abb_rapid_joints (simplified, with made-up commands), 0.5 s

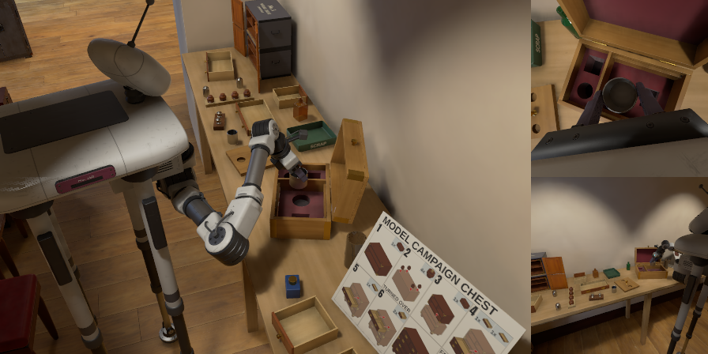R joints 94 93 -59 138 -87 88 49, 603 -130 166, 51 -2 -86, -5 -100 0, 57. Torso joints 535. Base. Camera -56 -1166 1115, 36 70 -62, 88 -48 -3
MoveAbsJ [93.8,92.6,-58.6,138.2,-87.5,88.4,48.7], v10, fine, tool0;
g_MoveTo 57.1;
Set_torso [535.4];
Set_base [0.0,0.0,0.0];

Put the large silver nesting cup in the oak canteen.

MoveAbsJ [94.7,88.5,-67.3,142.3,-96.1,85.1,49.4], v150, fine, tool0;
g_MoveTo 47.2;
Set_base [-0.1,-0.4,0.0];
